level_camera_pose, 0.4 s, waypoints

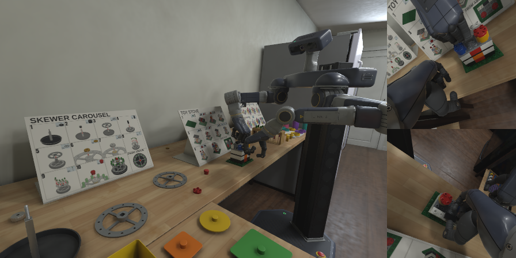R 247 268 940, -19 94 29, 69 34 -65, 13, tips 18 27 106, 18 67 108, 7 43 74, -10 40 66, -21 39 59. L 280 296 788, 0 100 1, 82 0 -57, 14, tips 18 -27 106, 17 -67 108, 7 -43 74, -10 -40 66, -22 -39 60. Base. Camera 373, 1 21 98, 100 -2 0
R562567485481594529569534435013t500500500i500500500m500500500r500500500l500500500 L570574447500600501582500443014t500500500i500500500m500500500r500500500l500500500 B500500500

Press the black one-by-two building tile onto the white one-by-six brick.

R561569485482594530568534435013t500500501r500500499l499500500 Lr500500499
